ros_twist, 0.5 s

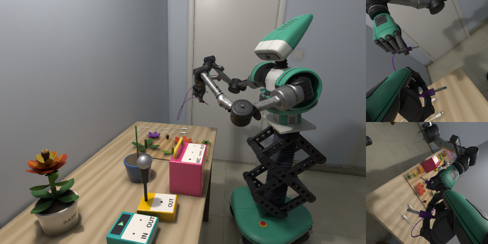R 470 -217 258, 33 2 -94, 6 100 4, 2, tips 17 34 106, 20 58 107, 6 45 63, -10 43 56, -22 42 50. L 483 -61 210, 7 -3 -100, 10 99 -2, 2, tips 18 -34 106, 18 -57 108, 6 -45 63, -10 -42 57, -22 -42 51. Base. Camera 577 1188 527, 1 -94 -33, -100 -1 1

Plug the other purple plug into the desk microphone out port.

right_twist: {linear: {x: 0.038, y: 0.017, z: 0.113}, angular: {x: -0.01, y: -0.51, z: 0.13}}
right_gripper: {position: 0.000}
right_thumb: {thumb_x: 0.000, thumb_y: 0.000, thumb_z: 0.000}
right_index: {index_x: 0.000, index_y: 0.000, index_z: 0.000}
right_middle: {middle_x: 0.000, middle_y: 0.000, middle_z: 0.000}
right_ring: {ring_x: 0.000, ring_y: 0.000, ring_z: 0.000}
right_little: {little_x: 0.000, little_y: 0.000, little_z: 0.000}
left_twist: {linear: {x: 0.044, y: 0.087, z: 0.149}, angular: {x: -0.09, y: -0.72, z: -0.03}}
left_gripper: {position: 0.000}
left_thumb: {thumb_x: -0.003, thumb_y: 0.016, thumb_z: 0.012}
left_index: {index_x: -0.005, index_y: -0.016, index_z: 0.013}
left_middle: {middle_x: 0.000, middle_y: -0.001, middle_z: -0.002}
left_ring: {ring_x: -0.002, ring_y: -0.002, ring_z: -0.002}
left_little: {little_x: -0.001, little_y: 0.000, little_z: -0.002}
cmd_vel: {linear: {x: 0.000, y: 0.000}, angular: {z: 0.000}}
